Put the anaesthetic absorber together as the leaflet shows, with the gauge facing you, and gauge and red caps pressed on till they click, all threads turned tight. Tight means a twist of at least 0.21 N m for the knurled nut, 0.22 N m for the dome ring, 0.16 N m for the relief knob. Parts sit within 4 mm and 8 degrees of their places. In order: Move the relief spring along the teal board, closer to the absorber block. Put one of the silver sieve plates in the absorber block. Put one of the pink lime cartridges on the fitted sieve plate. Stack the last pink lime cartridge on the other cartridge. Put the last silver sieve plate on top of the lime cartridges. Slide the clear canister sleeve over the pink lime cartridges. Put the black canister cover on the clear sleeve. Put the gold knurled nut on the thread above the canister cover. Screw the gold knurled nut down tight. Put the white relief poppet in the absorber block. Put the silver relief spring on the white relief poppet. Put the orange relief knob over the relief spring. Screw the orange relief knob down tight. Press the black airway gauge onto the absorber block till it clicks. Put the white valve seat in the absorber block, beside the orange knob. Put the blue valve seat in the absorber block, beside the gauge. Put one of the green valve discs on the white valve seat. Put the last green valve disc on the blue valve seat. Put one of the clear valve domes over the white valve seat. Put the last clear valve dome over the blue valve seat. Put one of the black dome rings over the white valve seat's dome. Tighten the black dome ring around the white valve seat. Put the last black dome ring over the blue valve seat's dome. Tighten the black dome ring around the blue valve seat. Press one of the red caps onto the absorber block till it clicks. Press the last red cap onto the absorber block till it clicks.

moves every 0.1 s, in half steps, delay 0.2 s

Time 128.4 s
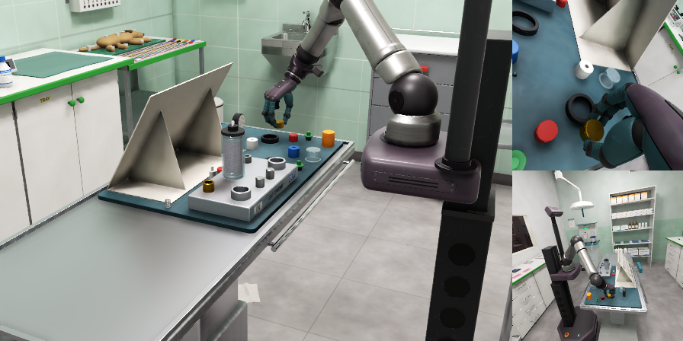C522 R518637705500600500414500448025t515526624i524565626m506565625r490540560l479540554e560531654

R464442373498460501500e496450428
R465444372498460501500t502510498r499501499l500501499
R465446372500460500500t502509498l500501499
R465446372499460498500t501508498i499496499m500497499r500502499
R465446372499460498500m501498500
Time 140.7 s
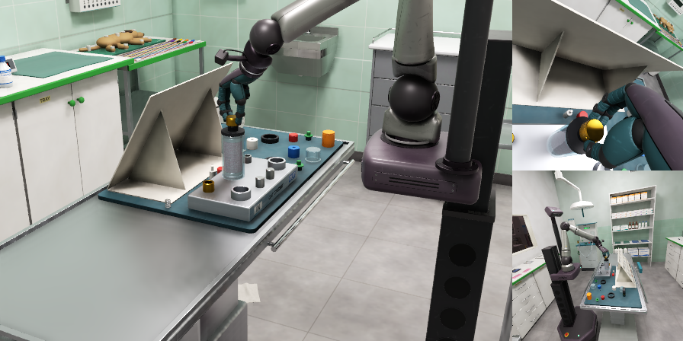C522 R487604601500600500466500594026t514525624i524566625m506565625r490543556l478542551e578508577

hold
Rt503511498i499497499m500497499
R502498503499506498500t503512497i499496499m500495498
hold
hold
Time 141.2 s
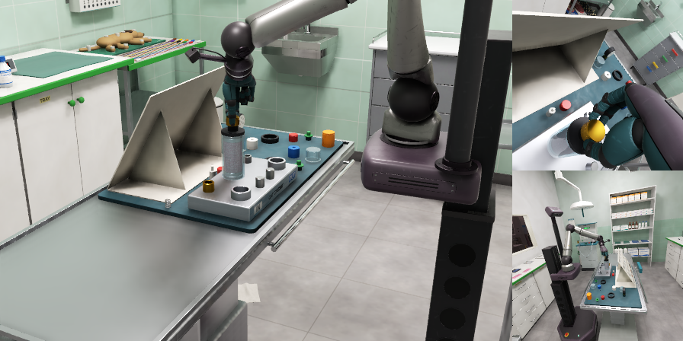C522 R487604600500600500497500600025t516526624i524566625m506566625r490543556l478542551e570513568

R502498503502498499500t501507499i500498500m500498500
R502498503502490499500t500501500i500499500m500499500
R502498503500456500500t500498500i500502500m500502500
R502500503499416498500t500496500i500504500m500504500
R504500502500386500500i500504500m500504500
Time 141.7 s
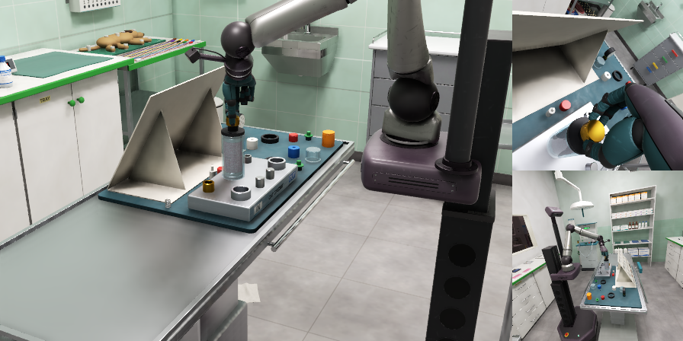C522 R486604601500600501490499600028t516524624i524566625m506567625r490543556l478542551e571512569

R504500502500376500500i500503500
R504498499500382500500
R503498498501390502500
R503498498501402502500
R503498501499418503500i500501500m500501500r500498503l501499504
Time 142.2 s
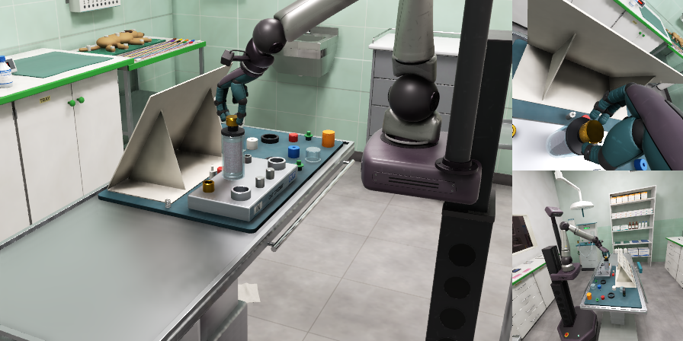C522 R487604601501600500421501561035t516521624i524570625m506571625r490543556l478542551e585505588

R501498502499432503500r500499503l500499503
R501496504499440503500i500501500r500498507l501498506
R502498503501444502500r500500504l500499503
R502498503500444500500r500500504l500500503e498500526
R502498503500444500500r500500502l500500502
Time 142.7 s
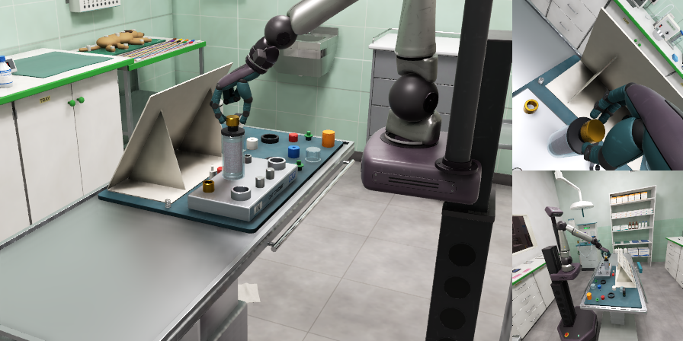C522 R487604600500600500401500514036t516521624i524572625m506572625r490541562l478539557e588503596

R501496502500442500500r500500502
R500496500499440503500e482502524
R500496500499436503500r500499501l501500501
R501498502498420501500r500499501
R501498502498408501500
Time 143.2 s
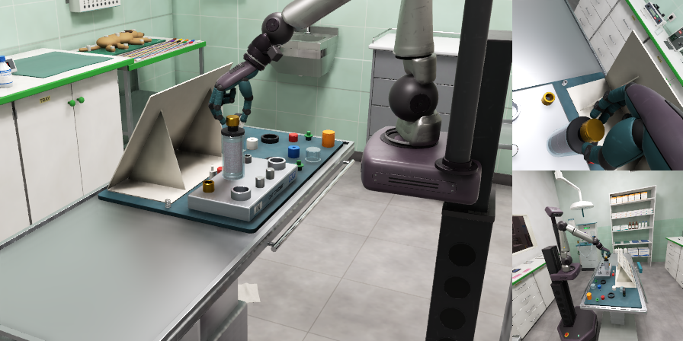C522 R487604601501600501404501473036t516521624i524572625m506572625r490541565l478539559e585504601

R501496502497424502500r500500501
hold
R504498502498482501500
hold
R503500501
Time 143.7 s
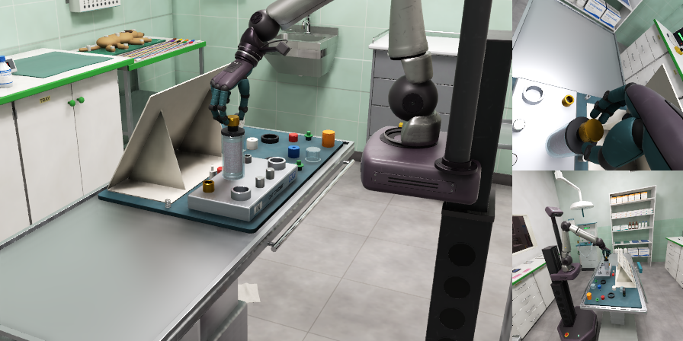C522 R486604601500600500425500434036t516521624i524572625m506572625r490540566l479539559e578505604

hold
hold
R503498501500502500500t499505500i500496500m500495500
R503498501500504500500i500495500
R503498501500508500500t500505500i500495500
R503500501500514500500t500504499i500499499m500500499
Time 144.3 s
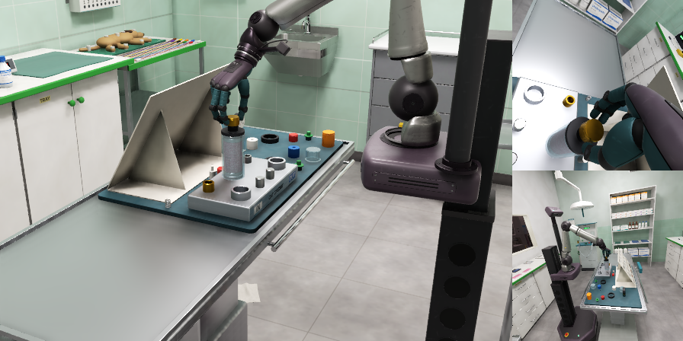C522 R486604601500600500425500434031t515523624i524570625m506569625r490540566l479539559e577505604

R503500501500538500500t501512497i499496499m500496498r500500498l500500498
R503500501500564500500t502521494i499492498m500492497r500500497
R503498501501578502500t503523493i499490497m500491497r500500497l501500497
R502498499501574502500t503521493m500493497r500500497
R502498499501566502500t504521494i498489497m500492497r500500497l501501498
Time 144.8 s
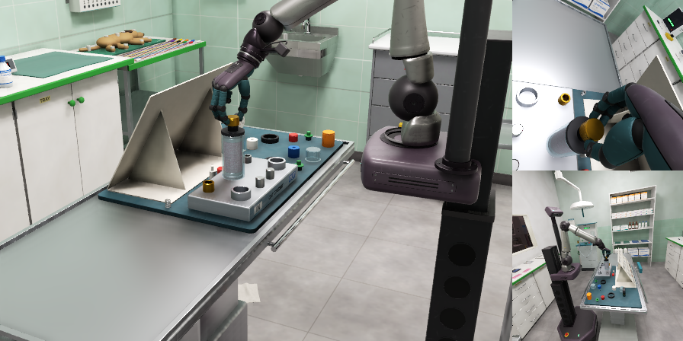C522 R487604601501600500408501460024t514527624i524567625m506565624r490540563l479539557e583504602

R500498500501558502500t504519495m500492498r500500497l500500498e523498480
R500498500501554502500t504518495i498490498r500500497l500500498
R500498500500554500500t504517495i499491498m500493498l500500498
R500498500500554500500t504515496i499493498m500495498r500501497l500501498
R500498500500554500500t504512497i499494499m500496499l500501498
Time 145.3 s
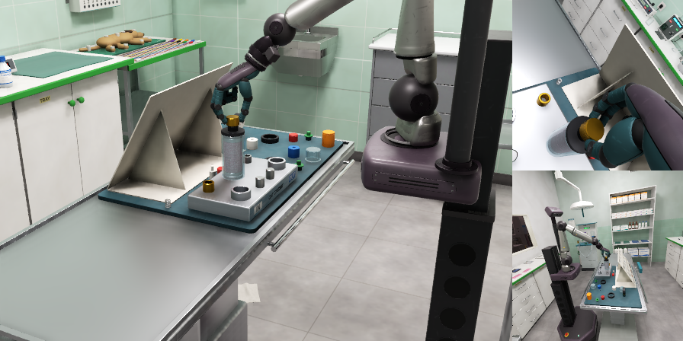C522 R487604601501600500400501502024t514527624i524567625m506565624r490540559l479540554e588504598

R500498500501554502500t504510498i499495499m500497499l500501498
R500498500501556502500t504509498r500501499
R500498500501570502500t504508498i499496499m500497499l500501499
R498498501501586502500m500498499r499501499e469506456
R498498501501602502500r499501499
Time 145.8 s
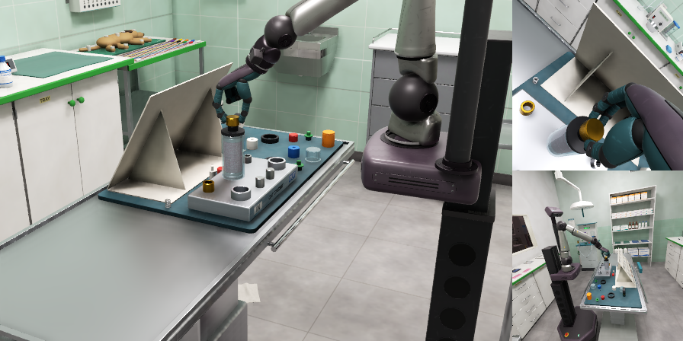C522 R487604601501600500407501537025t514526624i524567625m506565625r490542557l478541551e587504595

R498498501503614501500t503511498i499495499m500497499
R498498501503624501500t503514497i499494499m500496499
R498498501502628499500t503515496m500495498r500501500
R501498502502630499500t504515497m500496499
R501498502502628499500t504513497i499496499m500497499
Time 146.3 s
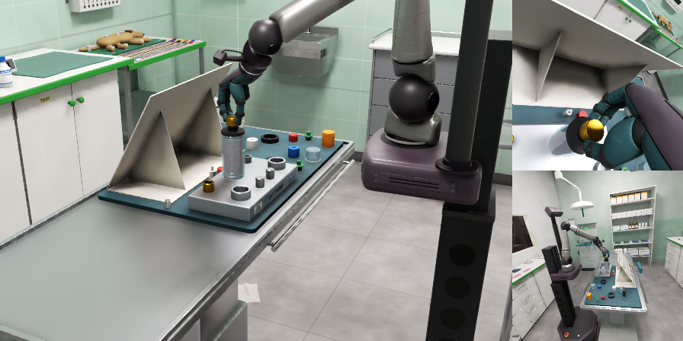C522 R487604601500600500459500591025t514525624i524566625m506565624r490542556l478542551e575508581

R499498503500628500500t505512498i499497499
R499500503500628500500t505510498m500498499
R499500503499610498500t505508498i500498499
R499500503499572498500
Rl500500501
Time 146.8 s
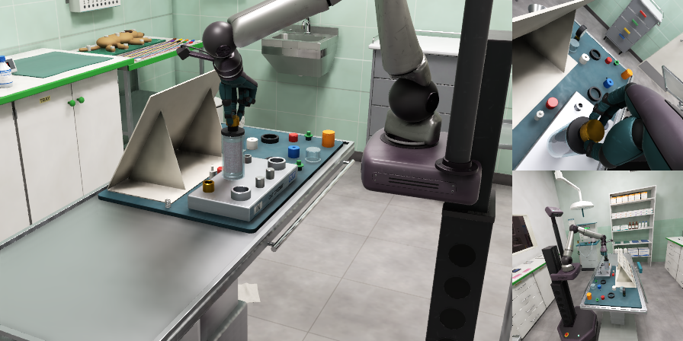C522 R487604600499600500548500588025t515526624i523566625m506566625r490543556l478542551e556519570

R502498503t503510498i499496499m500495498
Rt503515496i499493498m500492497
Rt502516496l501500500
Rt502513497i499494499m500494498
R502498503500498500500t501505499i500498500m500498499l500500499
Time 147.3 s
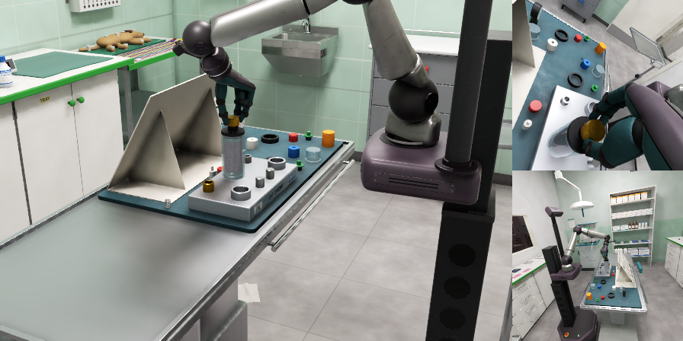C522 R487604600500600500567500575025t516527624i524566625m506566624r490543556l478542551e552521569

R502498503500492500500t500499500i500501500m500501500l499500500
R502498503500460500500t500497500i500504500m500503500
R502498503500420500500t500497500m500504500
R504498502500390500500i500503500l501500500
R504498499500376500500m500501500
R504498499500372500500
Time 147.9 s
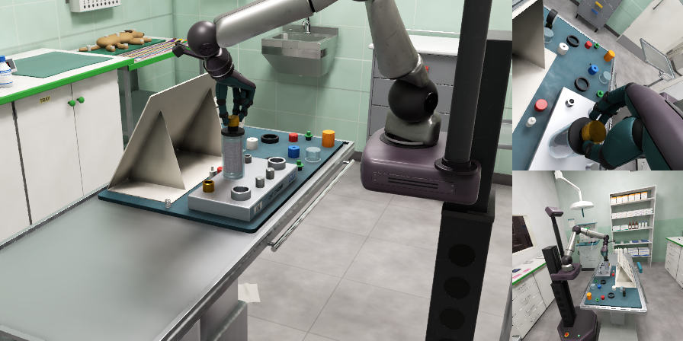C522 R486604601500600500536500593033t516522624i524570625m506570624r490543556l477542551e560516571

R502500499500370500500
R502500499500370500500
R504500499501372502500
R504498499501380502500
R504498499501390502500
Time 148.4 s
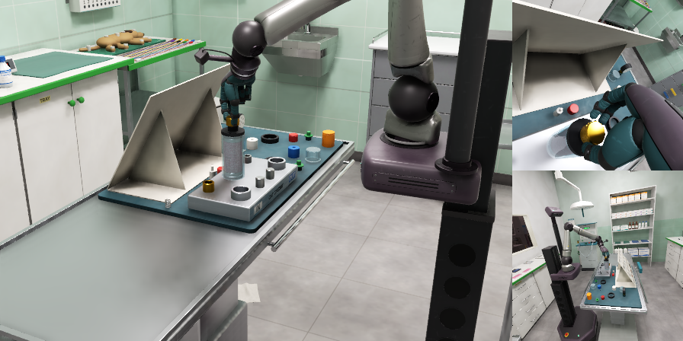C522 R486604601501600500455501589034t516522624i524570625m506570624r490543556l478542551e578506586

R504498499501402502500
R503498501499418503500i500501500m500501500r500498503l500500502
R502496503499432503500r500499503l501498505
R502496503499440503500i500501500m500502501r500498506l501497504
R502498503500444500500t500499500i500501500r500499504l501498504e504498524
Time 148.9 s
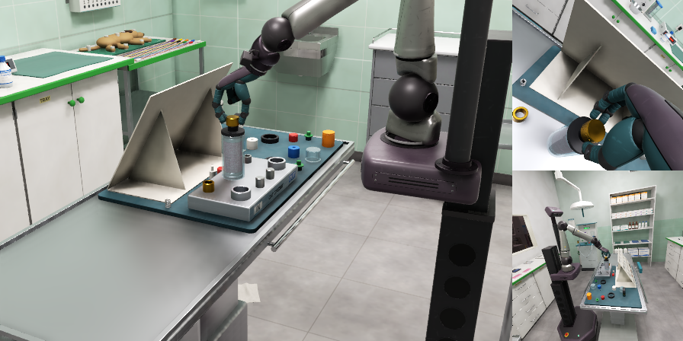C522 R487604600501600500405501532034t516522624i524571625m506571624r490542559l478541553e587504596

R502498503500444500500r500500504l500500503
R502498503500444500500r500500502
R501498502499442503500r500500502l500500502e489500524
R500498500499442503500r500500502
R501496502499440503500r500500502e479502530
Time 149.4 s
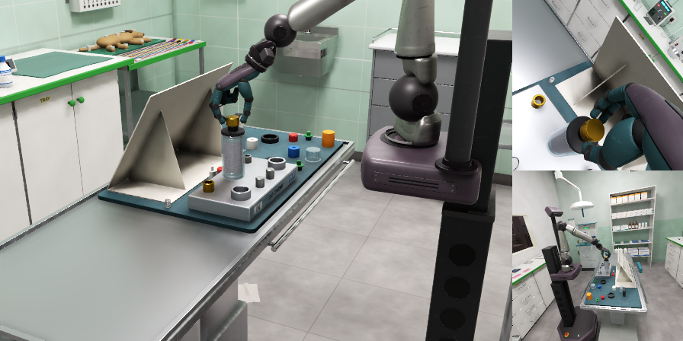C522 R487604601501600501400501492036t515521624i524572625m506572625r490541564l478540558e587503600

R501496502498426501500r500499501l501500501
R501498502498412501500r500499501
R501496502498420501500
R501498502
R501498502498476501500
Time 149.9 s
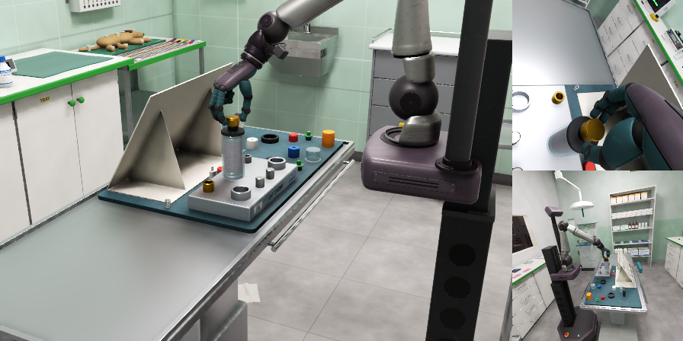C522 R487604601500600501415501447036t516521624i524572625m506572625r490540566l479539560e580504607

hold
R503498501
hold
Rt499504500i500496500m500495500
R503500501500504500500
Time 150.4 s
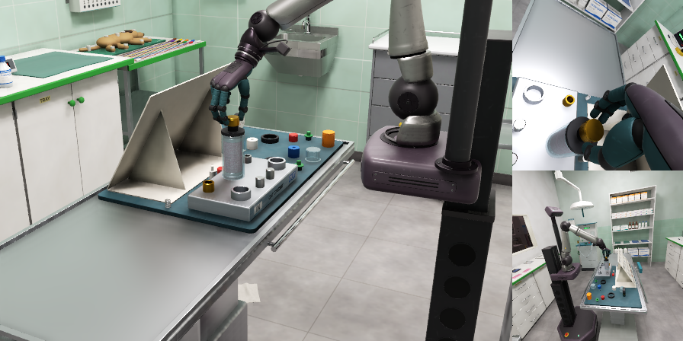C522 R486604601500600500425500434036t516521624i524572625m506572625r490540566l479539560e578505608

R503500501500506500500t500504500i500496500m500495500
R503498501500508500500t501500500i500501500m500499500
R503498501500516500500t501509498i499497499m500496498r500500499l500500499
R503498501500540500500t502520494i499491497m500492496r500500497l500500497
R503500501500566500500t502523493i499490497m500490496
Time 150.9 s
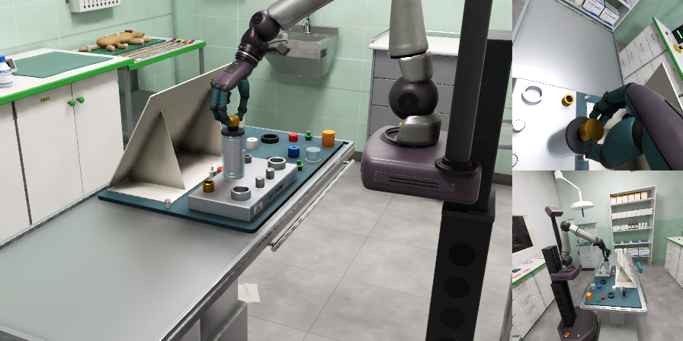C522 R486604601500600500420500440026t515526624i523568625m506566625r490540566l479539559e579505608

R504498499501580502500t503524492i499490497m500490496r500500497l501500497
R504498499501576502500t504524492i498489497r500500497
R502498499501566502500t504522493i498490498l501501498
R502498499500560500500t505521494m499491497r500500497l500500498e520500472
R502498499500556500500t505519494i499491498m499492497l500500498
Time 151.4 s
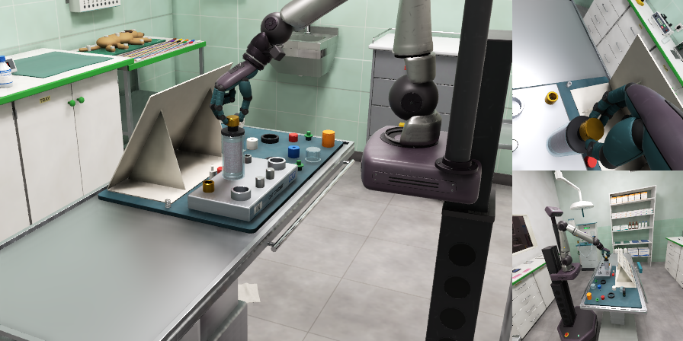C522 R487604601501600500402501482023t513528623i524567624m506565624r490540561l479540555e586503602

R502498499501558502500t504517495i499492498m500494498r500501497l500500498
R502498499501558502500t504514496i499493498m500495498l500501498e503500476
R500498500501558502500t504512497i499494499m500496499r500501498l500501498
R499498498501560502500t504511497i499495499r500501498e492502469
R500498500501564502500l500501499
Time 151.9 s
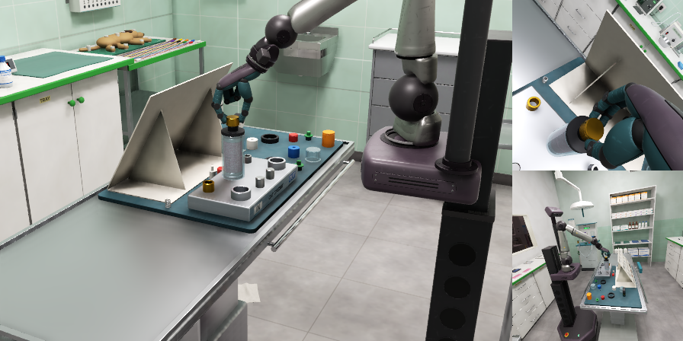C522 R487604601501600500403501522024t514527624i524567625m506565624r490541558l478541552e588503598

R498498501501578502500m500496499r500501499
R498498501501596502500t504513497i499494498m500495498r499502499
R498498501503612501500
R498498501503624501500t504515496i499494498e425526413
R498498501502630499500t505517496i499494499
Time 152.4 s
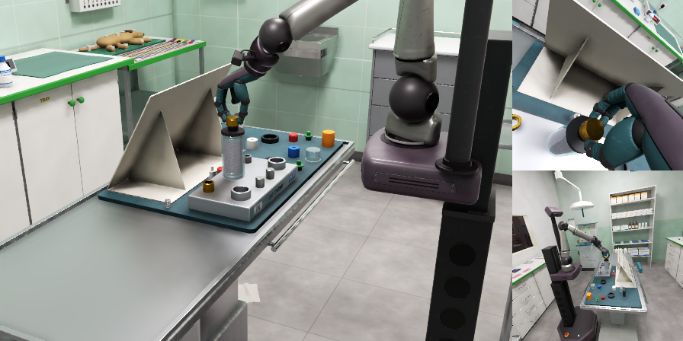C522 R487604601500600500439500579024t514526624i523566624m506565624r490543556l478542551e582505589

R498498501502634499500t505518495
R498498501500634500500i499493498
R497498502500634500500t505517495i499494498
R498498504500634500500t505516496
R498498504502632499500
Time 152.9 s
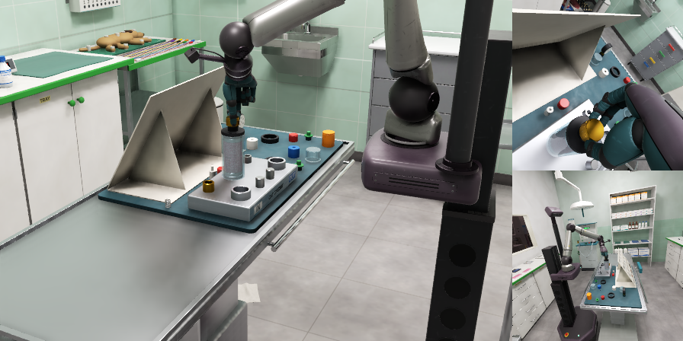C522 R487604600500600500520500598024t514527624i523566625m505565624r490543556l478542551e564514572

R498498504501602497500
R499498506501560497500
hold
hold
hold
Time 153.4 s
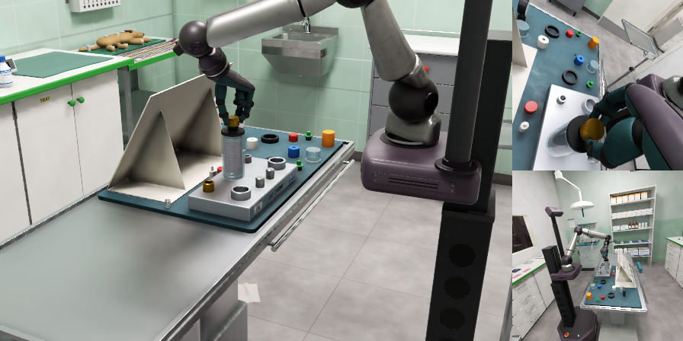C522 R487604600501600500574499567024t513527624i523567625m505566624r490543556l478542551e550523568

Rt506514496
R500498507501492502500t503506499i500497500m500498500
R500498507501458502500t500499500i500501500m500501500
R500498507498422501500t500498500i500503500m500503500
R501498504500396500500t500497500i500504500m500503500
R504498502500384500500i500502500m500502500
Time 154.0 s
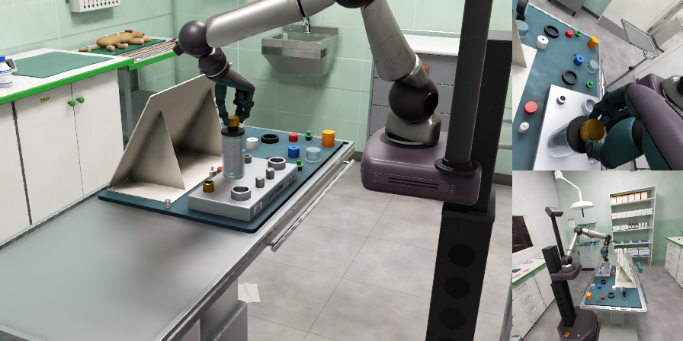C522 R486604600500600500566500575027t513525624i523568625m505567625r490543556l478542551e554520569

R504498499501380502500i500499500
R504498499501378502500i500499500
R504498499501378502500t500502500i500499500
R504498499500378500500
R504500499500380500500t500503499
